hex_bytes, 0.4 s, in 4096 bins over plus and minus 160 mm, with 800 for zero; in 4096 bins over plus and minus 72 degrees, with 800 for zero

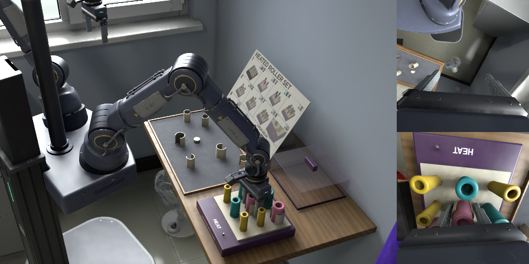R 190 1094 1062, 0 100 0, -51 0 86, 52. L -368 791 1654, 0 100 0, -62 0 78, 110. Base. Camera 1161, 1 60 80, 100 -2 0

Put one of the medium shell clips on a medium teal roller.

7FB7FE6A6800800800879800800800800800800000800800800
